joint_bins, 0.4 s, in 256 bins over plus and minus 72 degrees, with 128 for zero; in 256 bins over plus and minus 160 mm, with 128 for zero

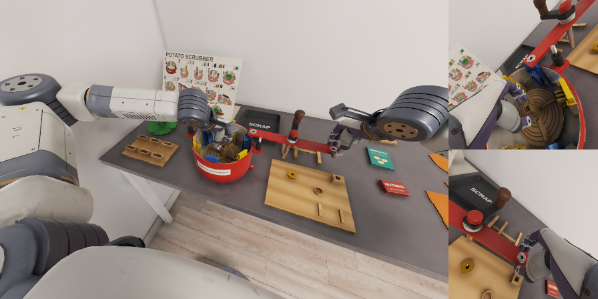R joints 93 53 -82 117 64 -82 64, 546 -188 137, 0 0 -100, 100 1 0, 30, tips 15 25 124, 23 70 125, 7 70 125, -10 42 56, -22 42 51. L joints 103 57 -102 128 62 -67 65, 494 165 90, 0 0 -100, -97 24 0, 31, tips 15 -24 124, 24 -71 125, 6 -71 125, -10 -40 66, -21 -39 59. Torso joints 626. Base. Camera 126 27 478, 64 23 -73, 34 -94 0

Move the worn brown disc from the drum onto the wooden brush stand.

128 128 128 128 128 128 128 41 128 128 128 128 128 128 128 128 128 128 128 128 128 128 128 125 128 127 128 124 129 129 79 128 127 128 128 129 128 128 129 128 128 128 128 128 128 128 128 128 128 128
